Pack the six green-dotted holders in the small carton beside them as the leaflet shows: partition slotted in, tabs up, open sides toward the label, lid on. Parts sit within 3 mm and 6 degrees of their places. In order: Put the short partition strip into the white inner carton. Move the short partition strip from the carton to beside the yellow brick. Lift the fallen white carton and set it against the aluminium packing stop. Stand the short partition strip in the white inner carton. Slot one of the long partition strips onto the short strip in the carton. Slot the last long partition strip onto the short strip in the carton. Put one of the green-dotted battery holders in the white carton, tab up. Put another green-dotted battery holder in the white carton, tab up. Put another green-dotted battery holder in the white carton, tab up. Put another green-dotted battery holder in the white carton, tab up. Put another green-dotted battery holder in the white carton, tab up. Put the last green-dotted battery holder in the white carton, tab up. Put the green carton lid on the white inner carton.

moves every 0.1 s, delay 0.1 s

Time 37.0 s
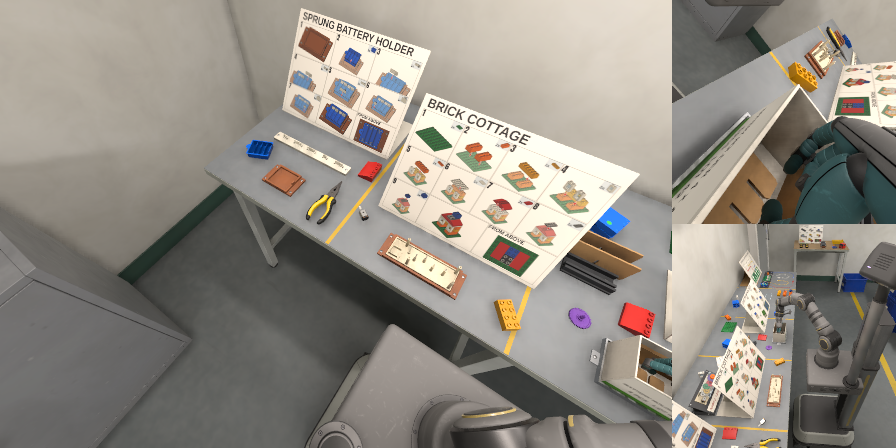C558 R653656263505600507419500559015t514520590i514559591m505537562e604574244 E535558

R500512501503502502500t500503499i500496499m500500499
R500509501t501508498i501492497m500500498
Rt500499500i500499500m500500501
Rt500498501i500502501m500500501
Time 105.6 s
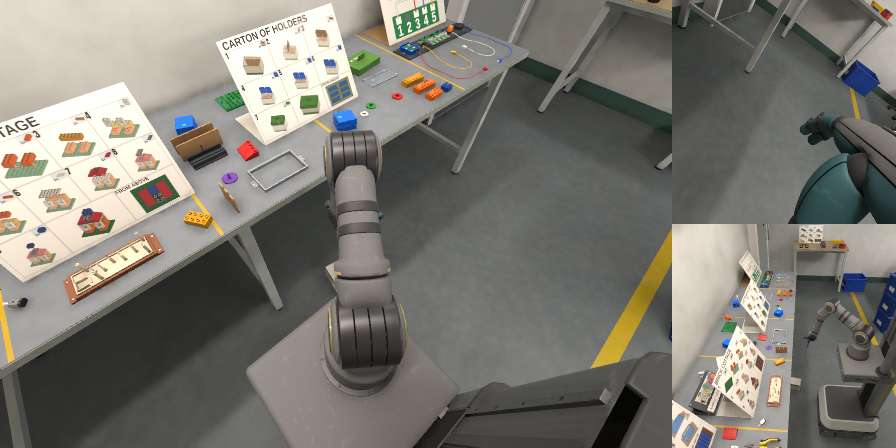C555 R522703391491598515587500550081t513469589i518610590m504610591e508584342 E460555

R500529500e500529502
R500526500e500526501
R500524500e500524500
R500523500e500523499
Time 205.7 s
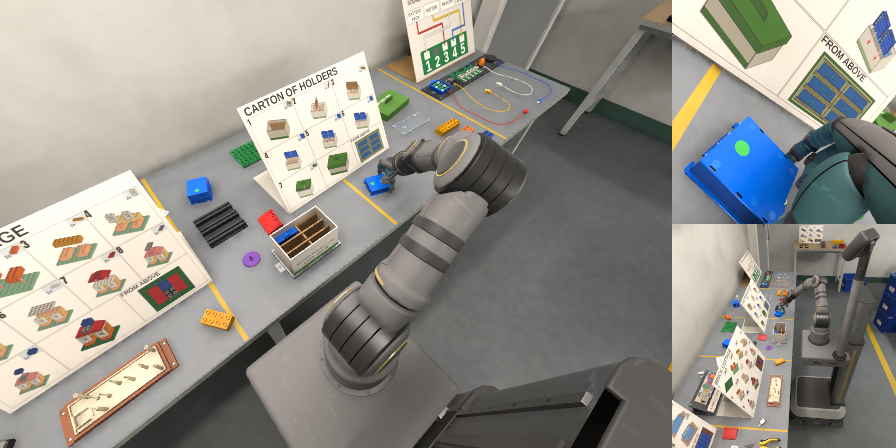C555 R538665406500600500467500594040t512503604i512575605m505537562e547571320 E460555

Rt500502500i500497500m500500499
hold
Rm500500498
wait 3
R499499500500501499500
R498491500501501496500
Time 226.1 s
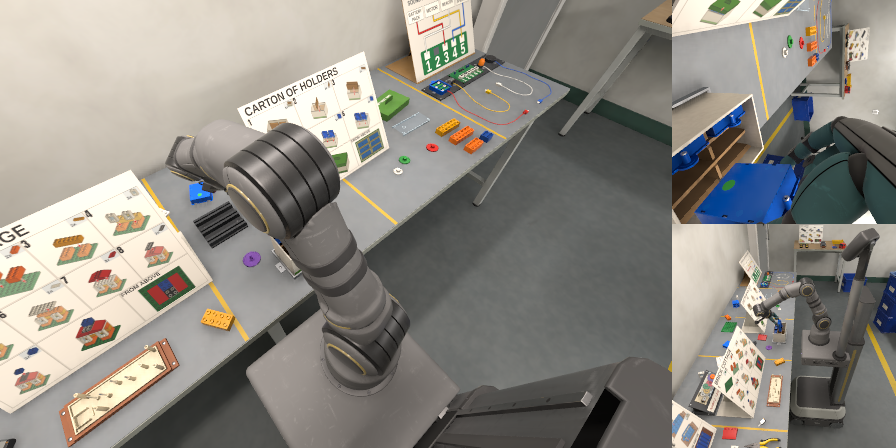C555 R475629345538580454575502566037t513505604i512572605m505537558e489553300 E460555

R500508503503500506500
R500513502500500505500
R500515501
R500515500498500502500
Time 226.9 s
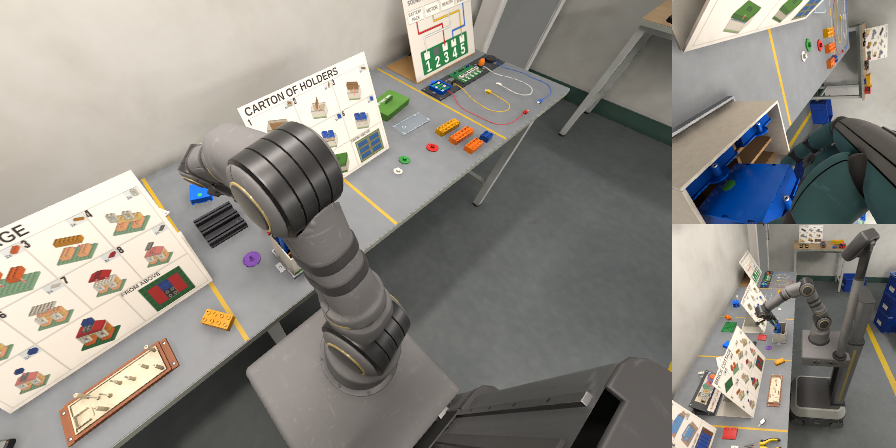C555 R474637346531584455575508566037t513505604i512572605m505537558e489553301 E460555

R500505500502500499500
R499504500503499497500
hold
hold
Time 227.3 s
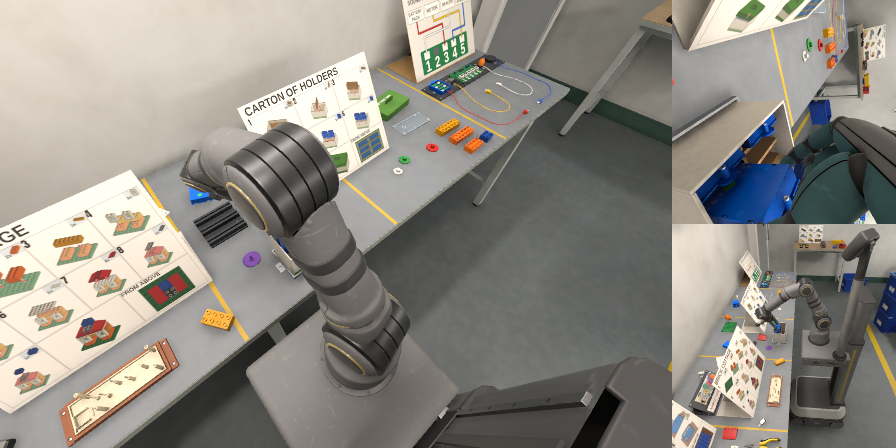C555 R474639346533584457575504566037t513505604i512572605m505537558e488554301 E460555

hold
R502504499504501503500
R503509497507502505500t499503500i501496500
R502513497i501497500
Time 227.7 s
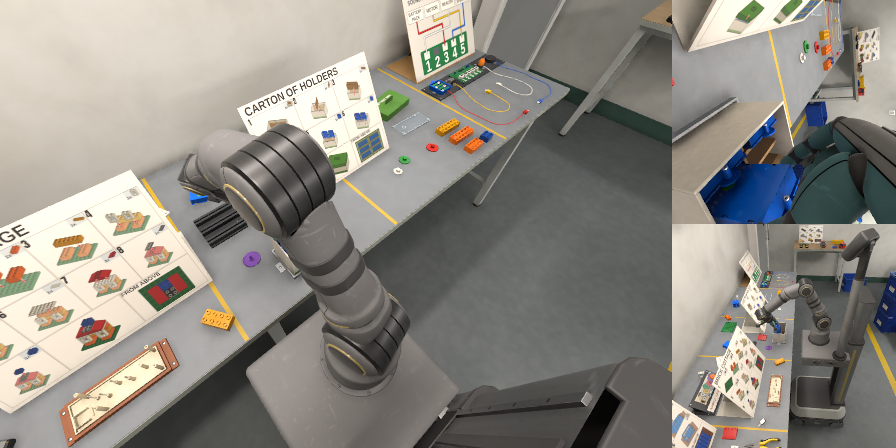C555 R474640346533585459575504566037t513505604i512572605m505537558e488554301 E460555

R500514499501501500500t500502500i501498500
R499510501t500501500i499499500
Rt501500500i499500500
R500501501t500499500i499501500
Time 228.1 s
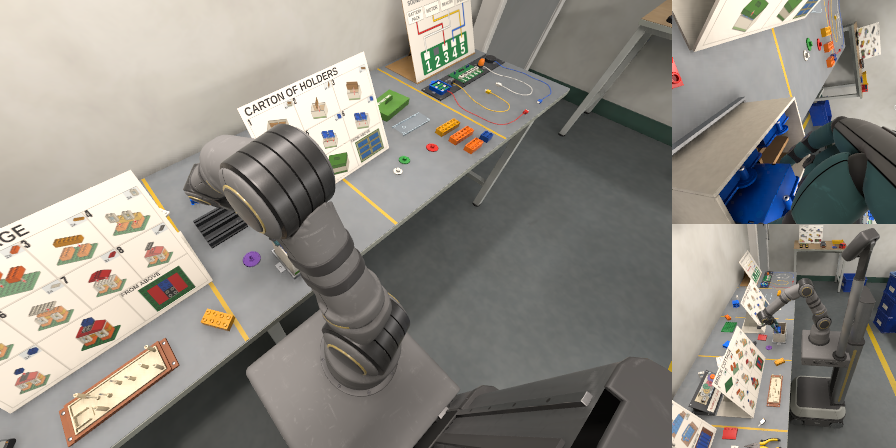C555 R474644345530587461576503565037t512504604i513572605m505537558e487554301 E460555

Rt500498500i500502500
Rt500497500i500503500
Ri500503500
Rt500499500i500503500m500500502
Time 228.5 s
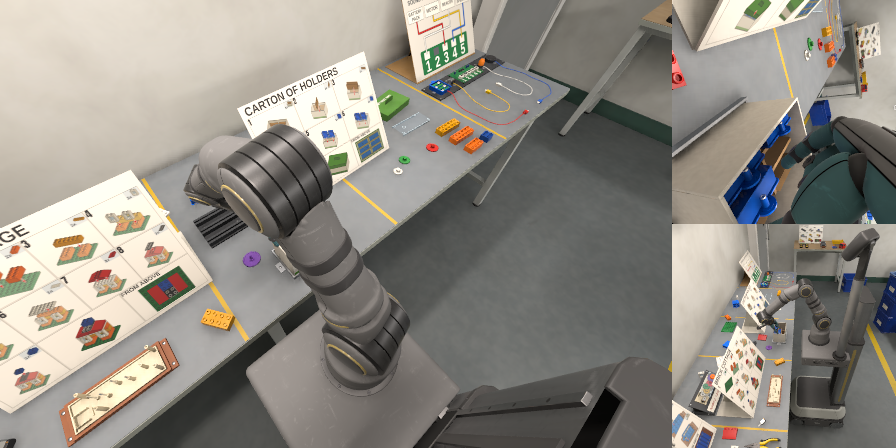C555 R474645345530587461576503565041t512502604i512575605m505537558e487554302 E460555

Rm500500503
Rm500500504
hold
Rm500500502
hold
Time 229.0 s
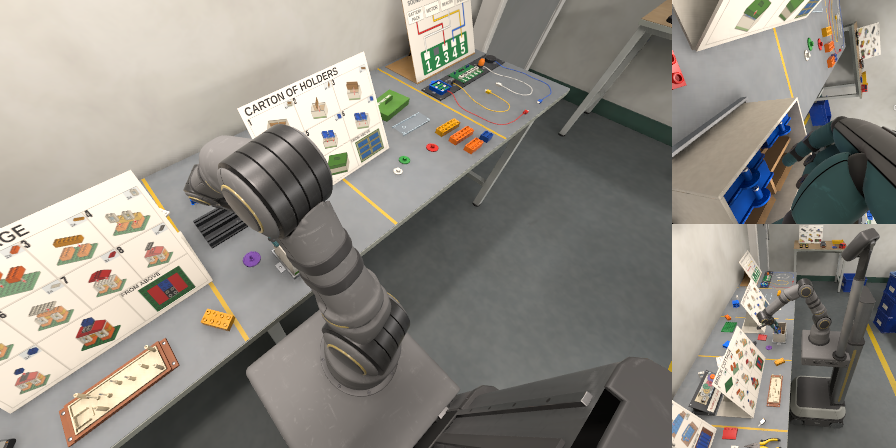C555 R474645345530587461576503565043t512502604i512577605m505536562e487554302 E460555

hold
R500489501
R499479501500498500500
R493471503499489499500
R485470504499478499500
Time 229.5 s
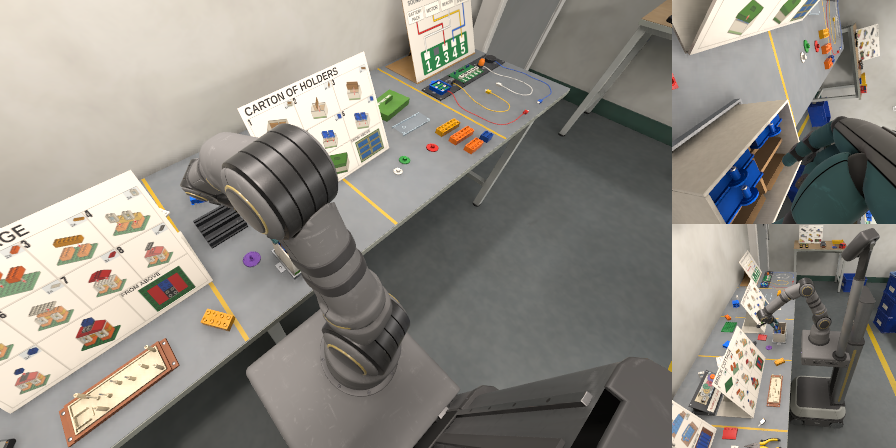C555 R474640346531587462575503566043t512502604i512577605m505536562e488553301 E460555

R477472506499468498500
R474475507499463498500
R472479509499461497500
R471482510499460497500
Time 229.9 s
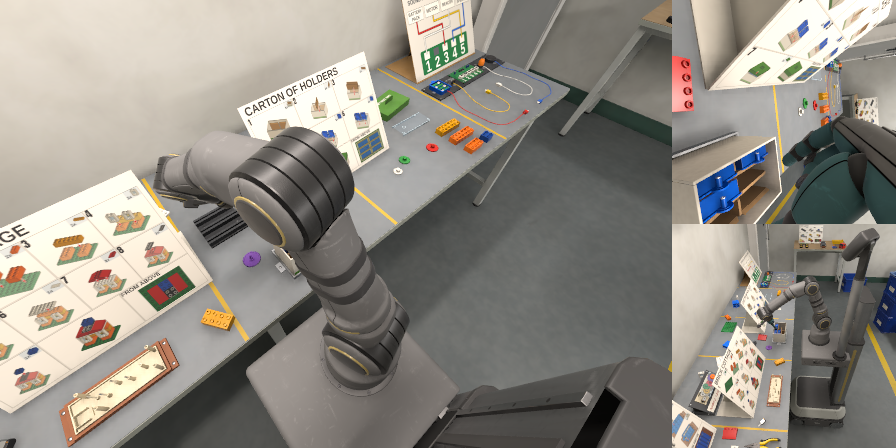C555 R465629349547586478539502592043t512502604i512577605m505536562e492550295 E460555

R470486513500460497500
R469489514500460498500
R469493517501460498500
R467497519501460498500
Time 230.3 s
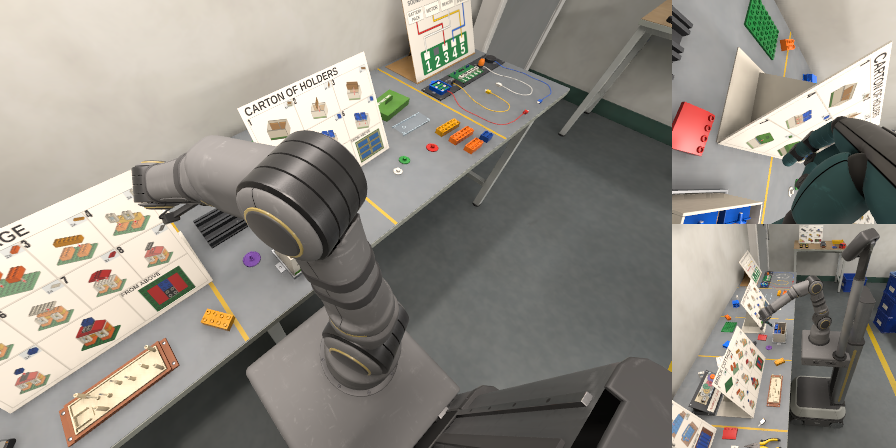C555 R456625353554584500497502600043t512502604i512577605m505536562e494549293 E460555

R467501521501460498500
R466505523502460498500
R465509526502460499500
R463513529502460499500
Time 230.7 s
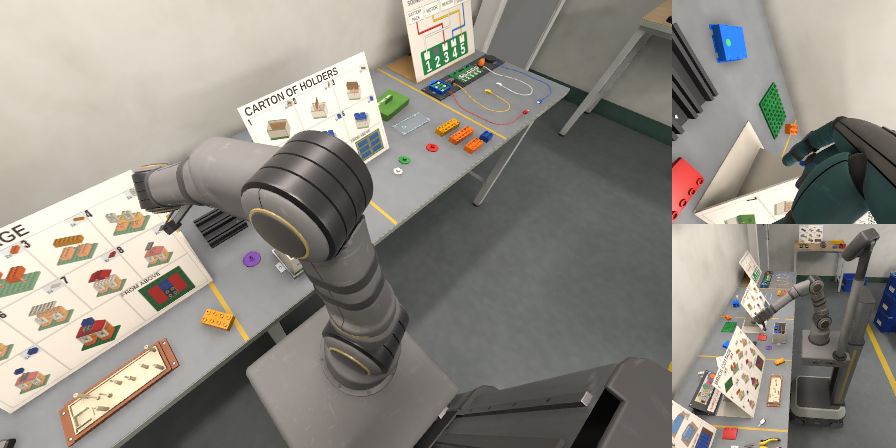C555 R443625362550582528450501586043t512502604i512577605m505536562e496549292 E460555

R462517532502460499500
R461520534502460499500
R460524536502460500500
R460526538502461500500
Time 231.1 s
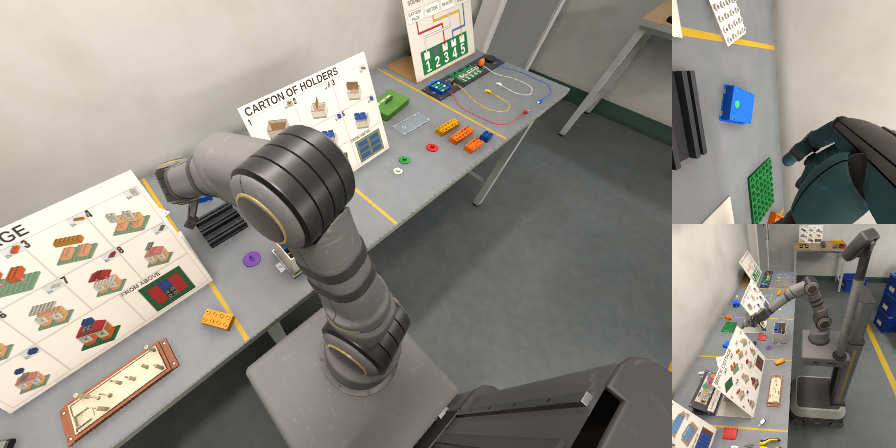C555 R429631373533580551415501553043t512502604i512577605m505536562e492551297 E460555

R464527536502466501500
R470526532501471501500e469525521
R473524530501474501500e467527518
R469525534502472501500
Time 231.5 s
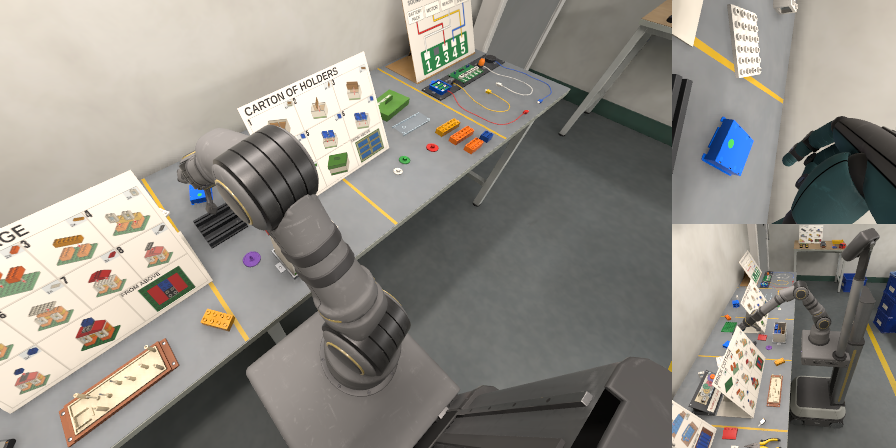C555 R414642386507579561401501511043t512502604i512577605m505536562e480560307 E460555

R463529541503468502500
R465531540502469502500
R471527533501474501500
R483517520500483501500
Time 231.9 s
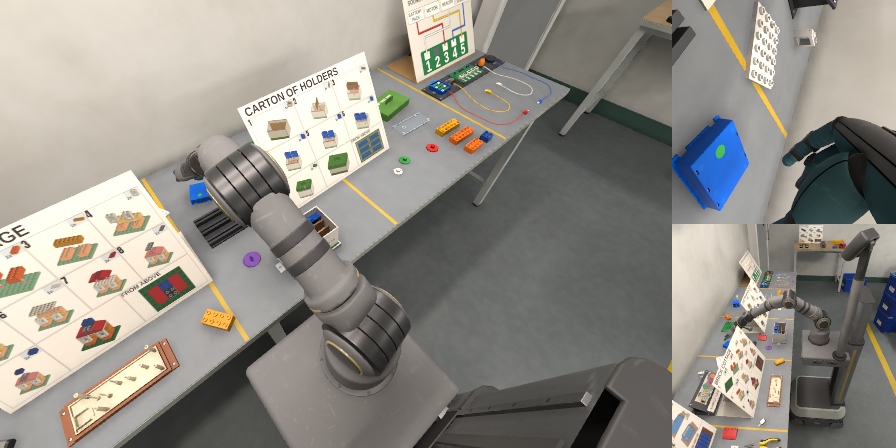C555 R402651398486577563402501478043t512502604i512577605m505536562e473573318 E460555

R492509510
hold
hold
hold
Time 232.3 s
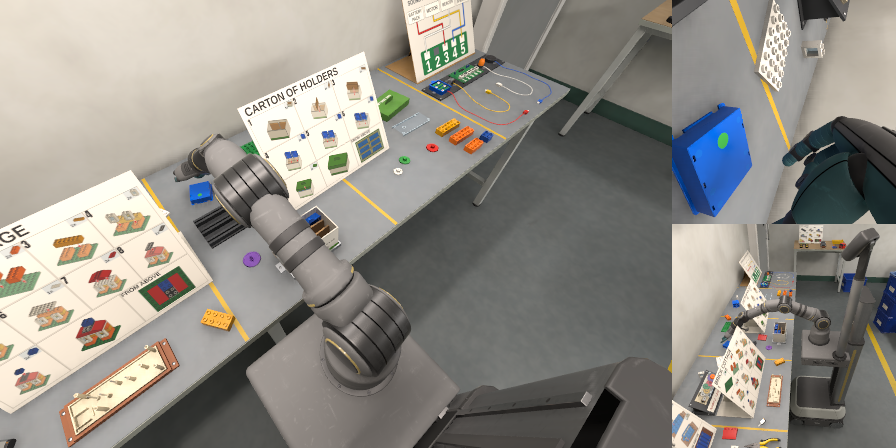C555 R399654402479577561405500467043t512502604i512577605m505536562e470583324 E460555

R502511501500501500500
R502522501500502500500
R501528501
R500524501
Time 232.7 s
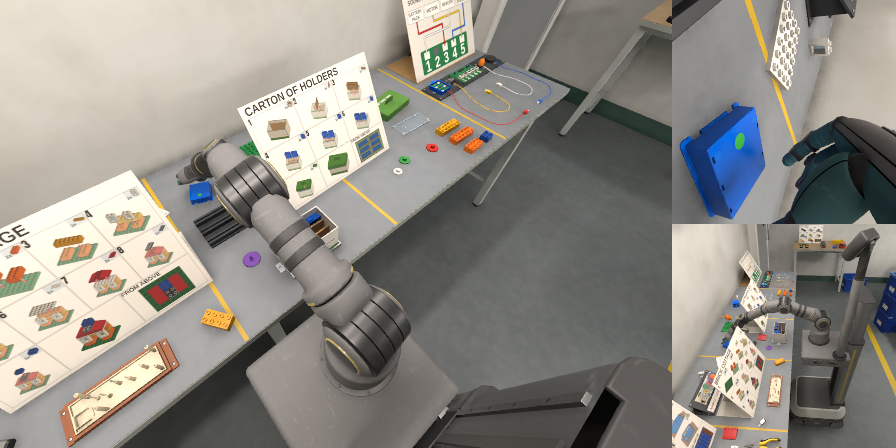C555 R399659402480577561405500469043t512502604i512577605m505536562e470584325 E460555

R500517500
R501511500
R501506500
hold
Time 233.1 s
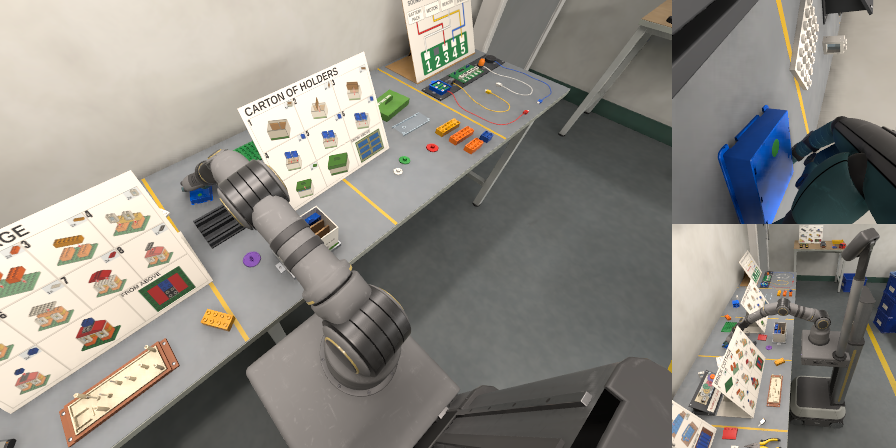C555 R399665402480577561405500469043t512502604i512577605m505536562e470588327 E460555

hold
hold
Rt500503500i500497500
Rt500505500i500495500
Rt500505500
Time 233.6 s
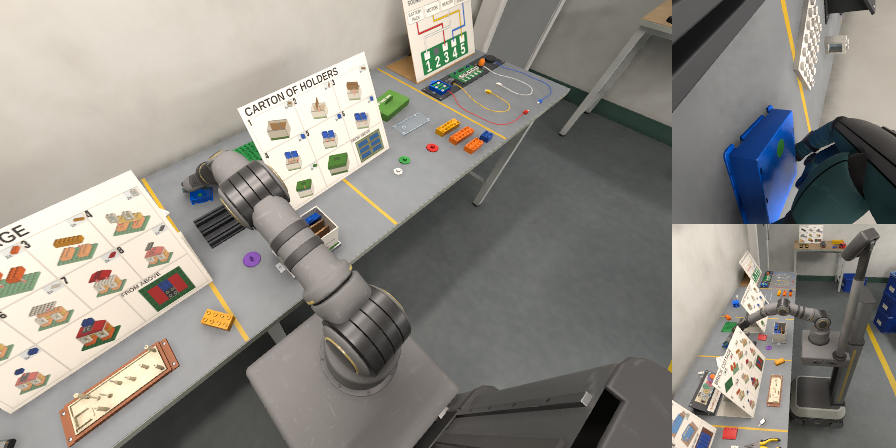C555 R399666402480577561405500469041t512503604i512576605m505536562e470589327 E460555

Rt500505500i501500500
Rt501502500i501498500
Rm500500499
Rm500500498
Rt500501500
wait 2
R500498500
R501491499
R501482498
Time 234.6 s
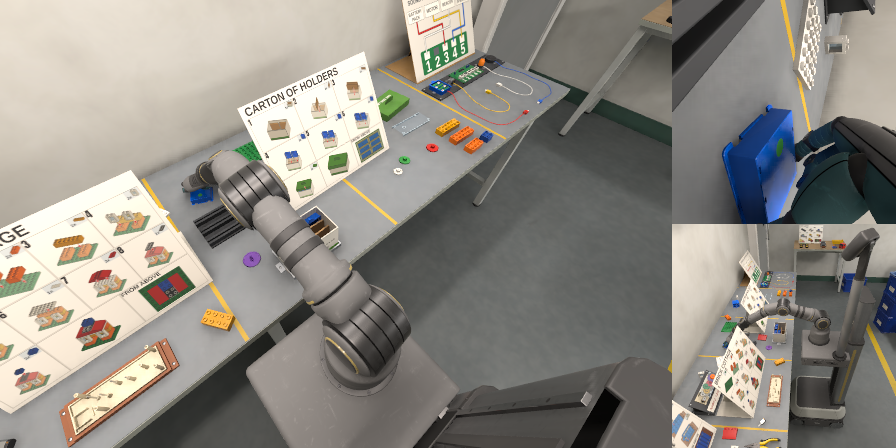C555 R399665402480577561405500469039t513504604i513575605m505536560e470588327 E460555

R501473499
R500467500
R500459501t500503500i500496500m500500499
R501453500500501500500
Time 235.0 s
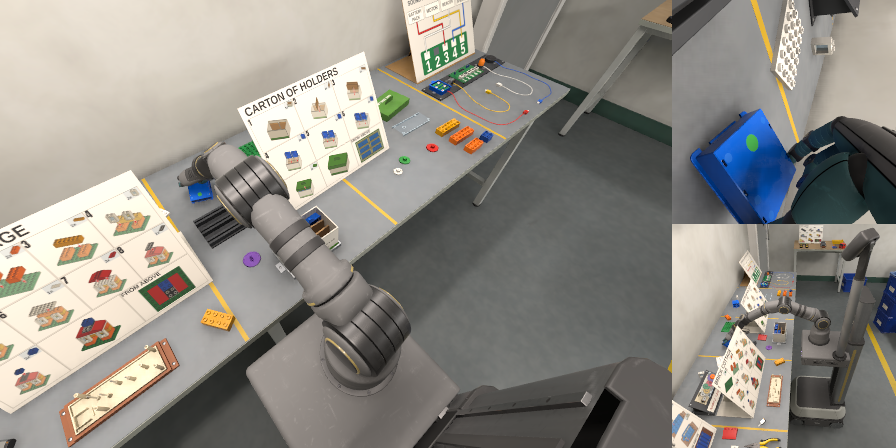C555 R399658401480577561405500469039t513504604i513574605m505536560e470584325 E460555

R510452491500505500500
R521455478500510500500
R534463464500516500500
R543470454500521500500
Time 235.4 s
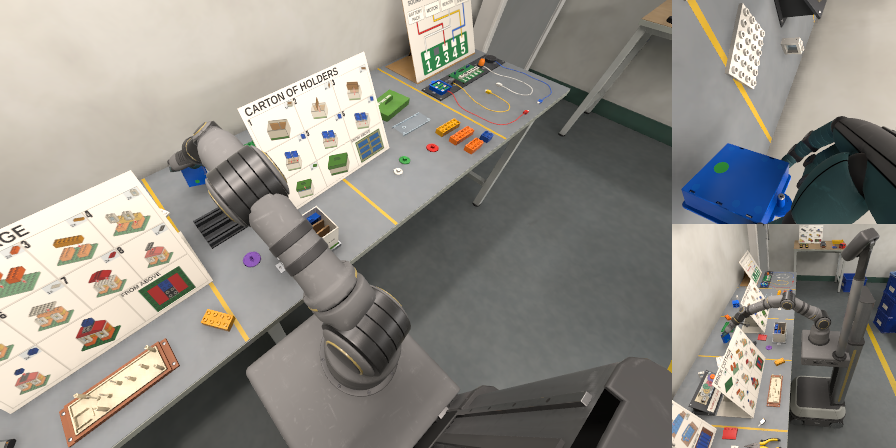C555 R404640397484576563403500476037t513505604i513573605m505536559e475568314 E460555

R548476449500523500500
R550479447499524499500
R551480446499524499500
R551481446499525499500
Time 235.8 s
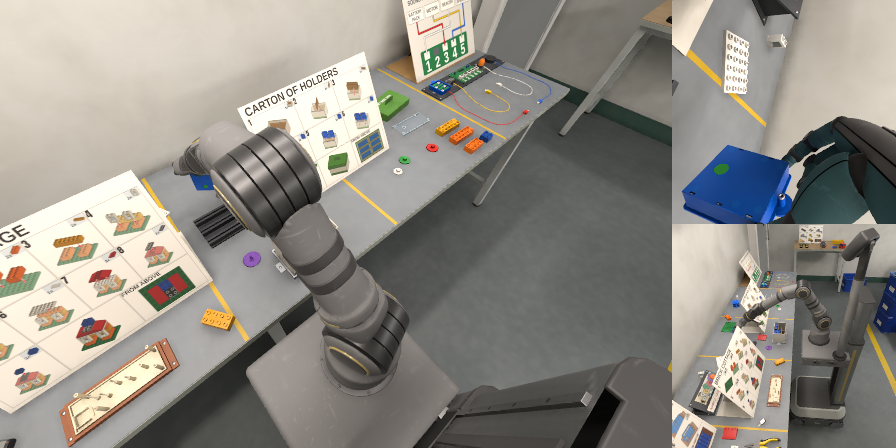C555 R420630380502576565400499504037t513505604i513573605m505536559e491551297 E460555

R552482447499526499500
R552484449499528499500
R553484451499531499500
R554483452499534499500
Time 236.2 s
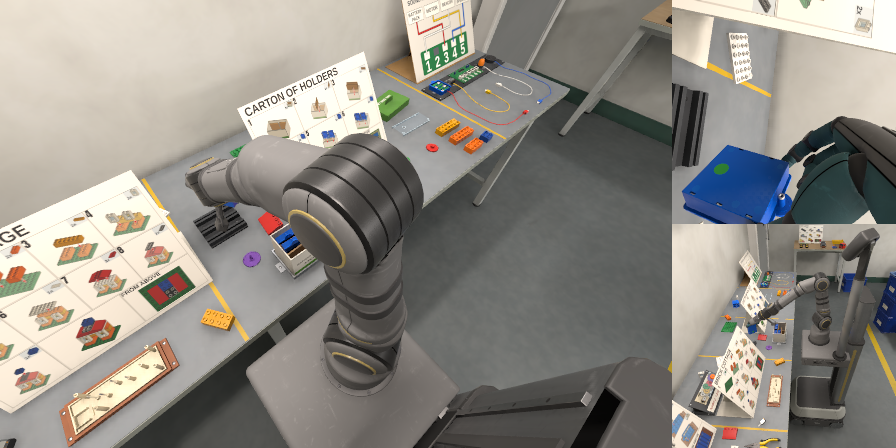C555 R439623361521577561406498535037t513505604i513573605m505536559e512546285 E460555

R555483455499536499500
R555483457499538498500
R552485462499539498500
R548488468499539498500
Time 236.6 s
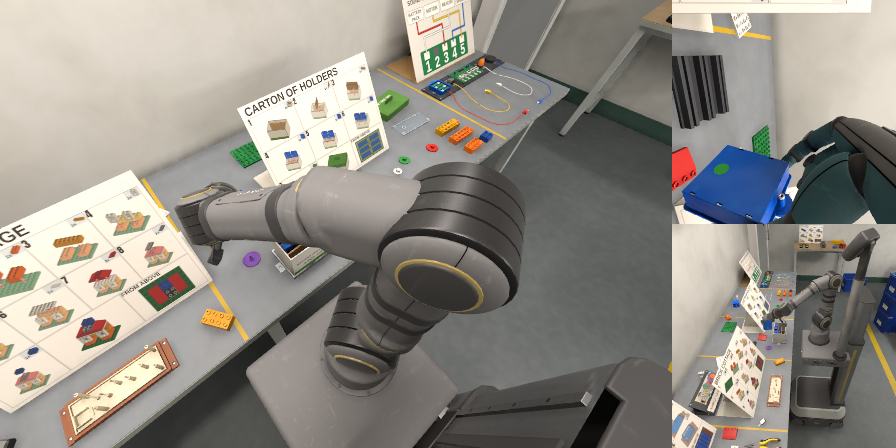C555 R459617345544577546430498571037t513505604i513573605m505536559e526548279 E460555

R543493478499539499500
R538497487499539499500
R533500495499540499500
R529502501499540499500
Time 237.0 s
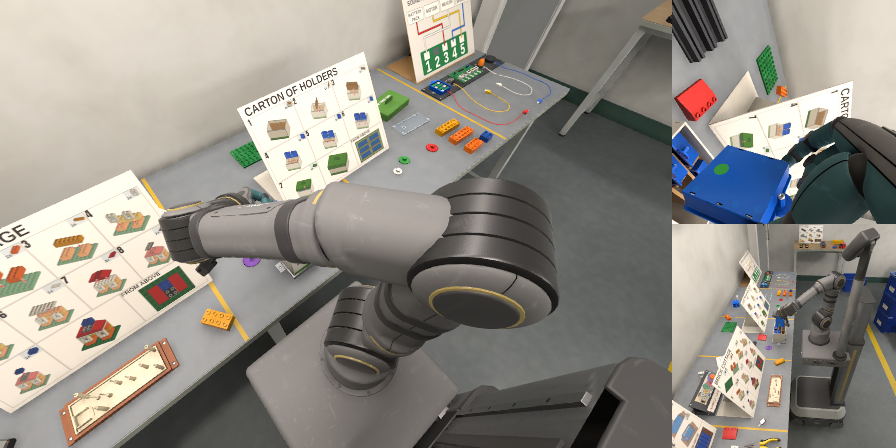C555 R473614337558578524464499593037t513505604i513573605m505536559e526548278 E460555

R526506507499540499500
R523509513499539499500
R518513522500539500500
R513516530500538500500
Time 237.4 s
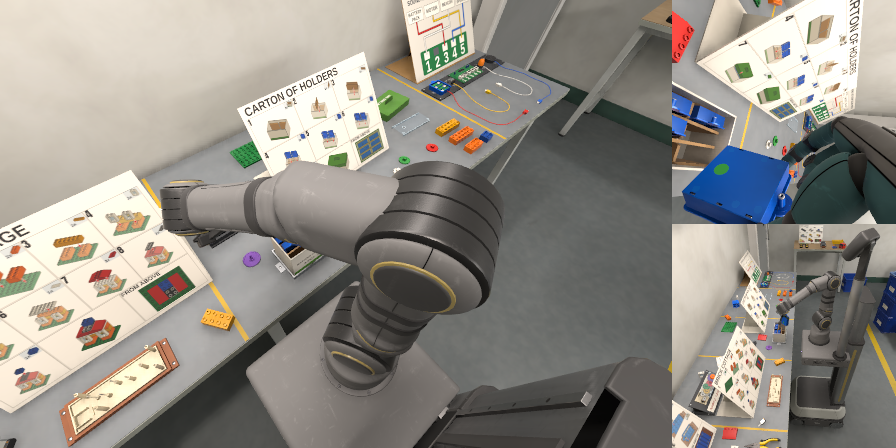C555 R483616337563578493512500599037t513505604i513573605m505536559e516546281 E460555

R509519537500538500500
R507521540500537500500
R506520539500534500500
R505518533501528500500
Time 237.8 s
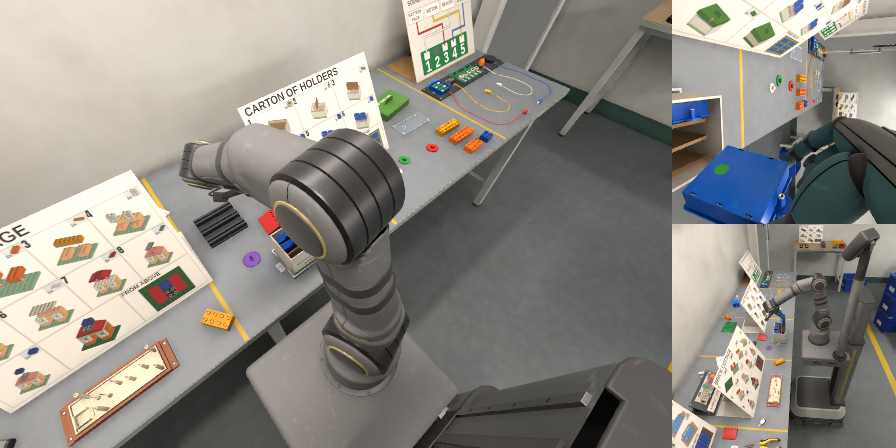C555 R486622348552577464556500583037t513505604i513573605m505536559e499548293 E460555

R503511521501518500500
R502505510
hold
hold
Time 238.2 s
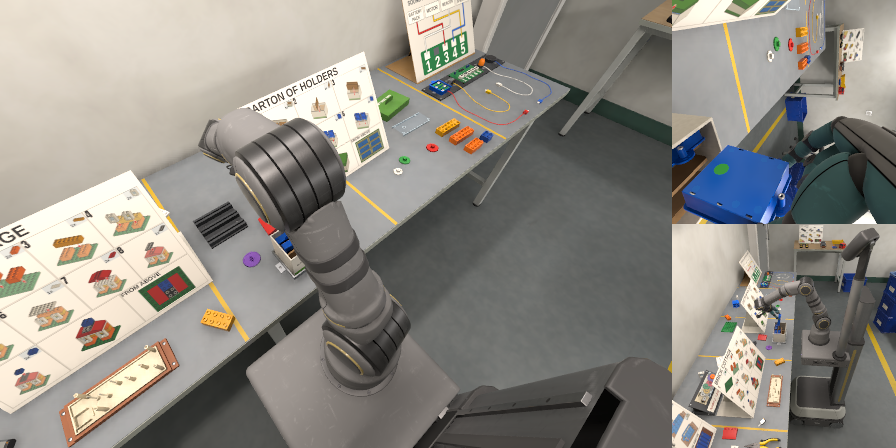C555 R487627356541578452576500565037t513505604i513573605m505536559e490553303 E460555

hold
R502504497499499497500t501504500i500496500
R503510494499498495500t501505500m500500499
R502515493500499494500t501506500i500495500
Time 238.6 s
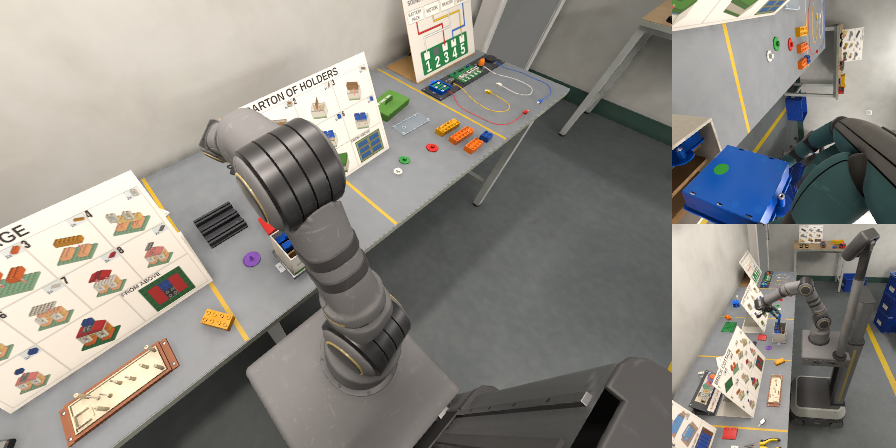C555 R487628355543577452576499565037t513505604i513573605m505536559e489554303 E460555

R500517496502499494500m500500498
R499516498503500495500t500505500
R499514500503500497500
R500512500
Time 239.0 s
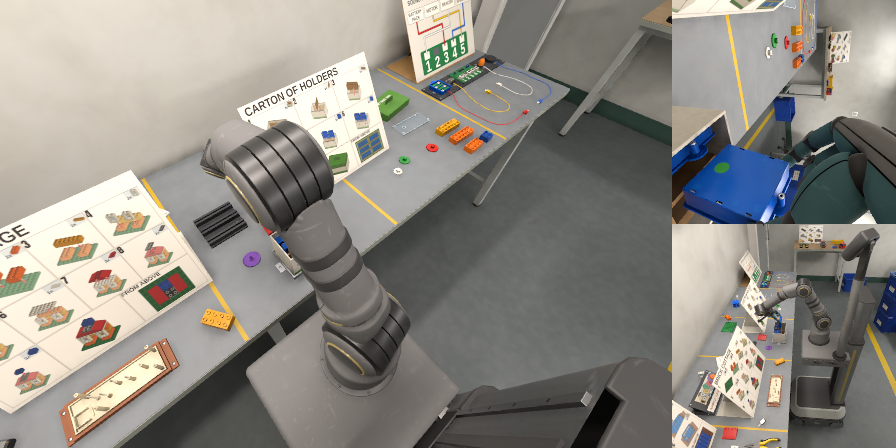C555 R488633354549574454575492566037t514506604i513573605m505536558e486556304 E460555

R500510500
R500509500
R501507501
R502505502498500502500
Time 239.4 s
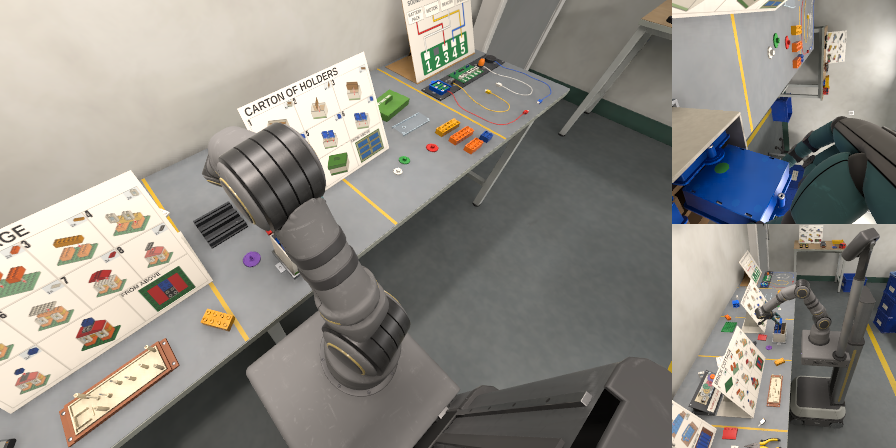C555 R488637354549575455575491566037t514506604i513573605m505536557e485556305 E460555

R503503503496500505500
hold
hold
Rt499505500
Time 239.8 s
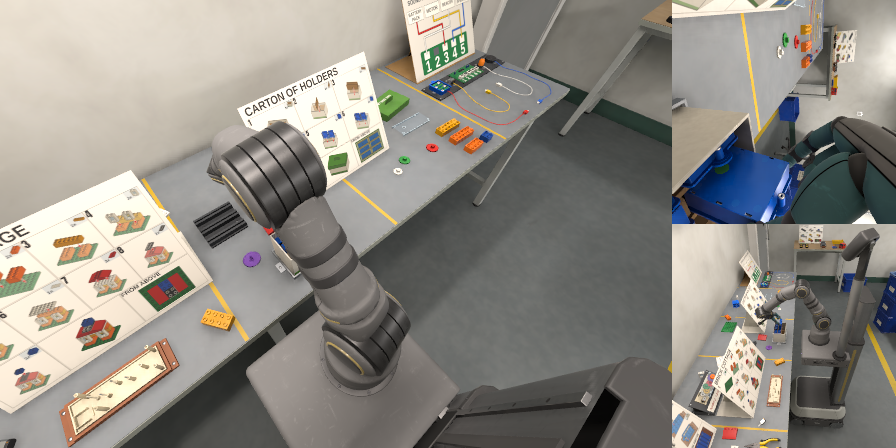C555 R488638354546575452575496566037t514506604i513573605m505536557e486556306 E460555

hold
hold
R499507505491500496500
R497514510483500492500t499504500
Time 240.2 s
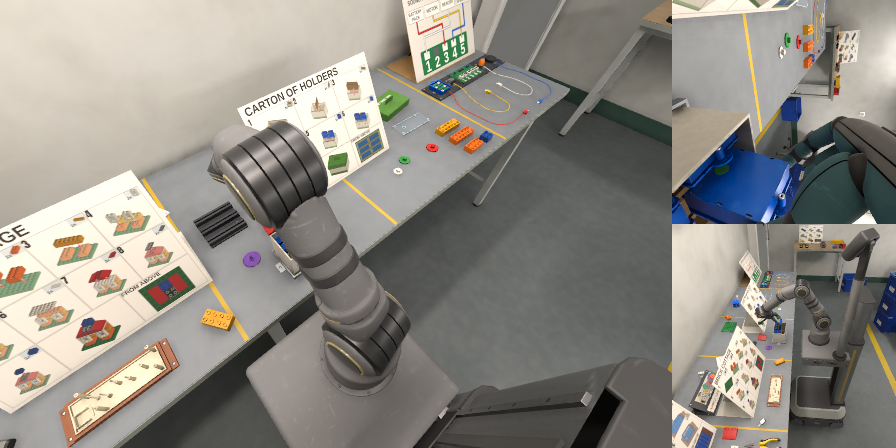C555 R488638354546575452575496566037t513506604i513573605m505536557e485557307 E460555

R495519511481500490500t500504500i500496500m500500501
R495518508486500491500t500503500
R497512504492500494500
R500505501497500498500m500500501
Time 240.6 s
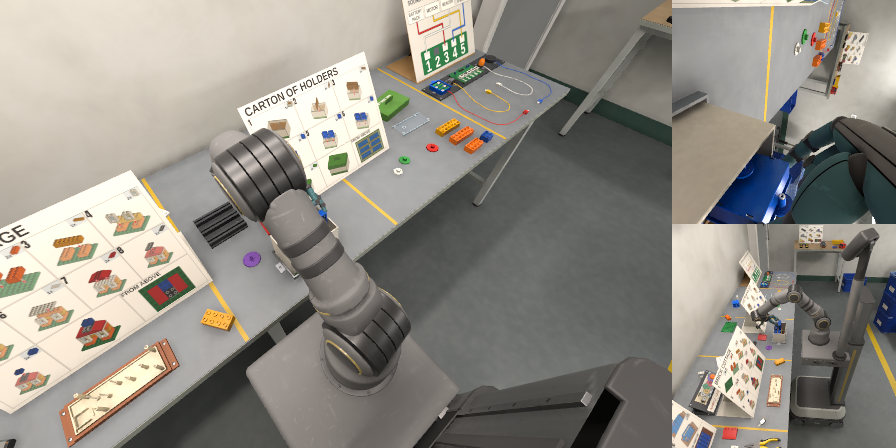C555 R487644357553558439575501566037t513505604i512573605m505536558e477567315 E460555

R502500498504500503500
R504499496509500507500t500503500i500498500
R504499496508500507500t500501500i500499500
Rt500499500i500501500m500500499
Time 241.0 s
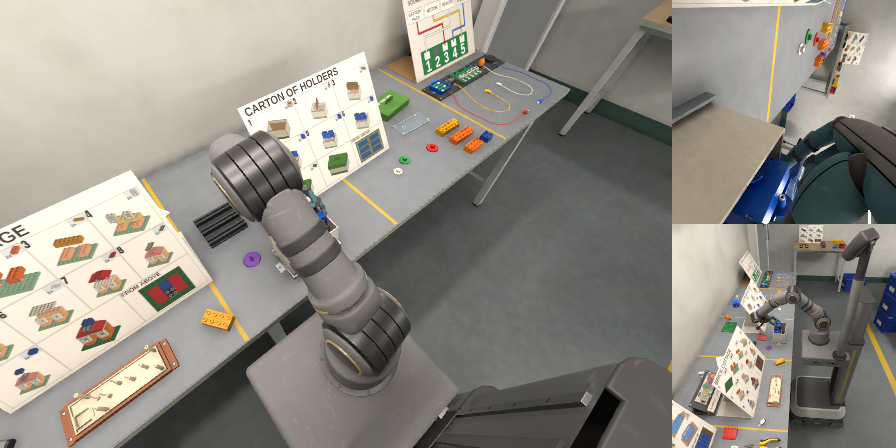C555 R487645356551563441575501566037t512505604i512573605m505536559e479564313 E460555

R501499500i500501500
Rt500498500i500502500
Rt500497500i500503500
Rt500497500i500504500m500500501
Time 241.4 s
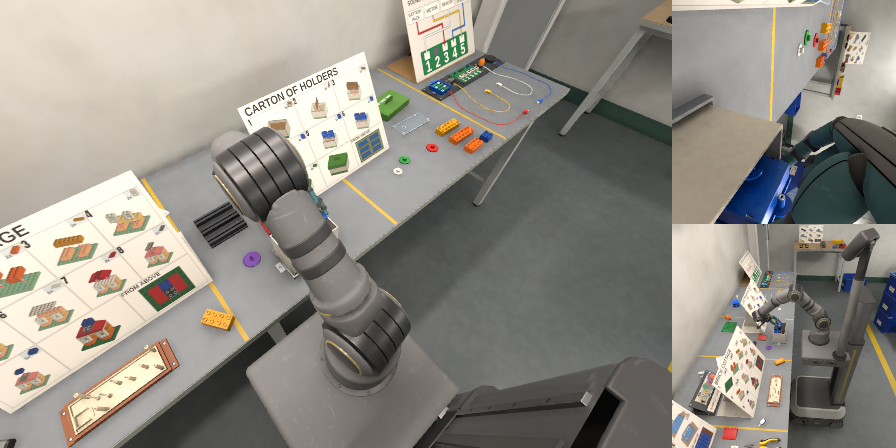C555 R488644356549565443575501566039t512504604i512574605m505536558e480563312 E460555

Ri500502500m500500502
Rt500499500m500500503
Rm500500503
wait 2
R500498500t500501500m500500501
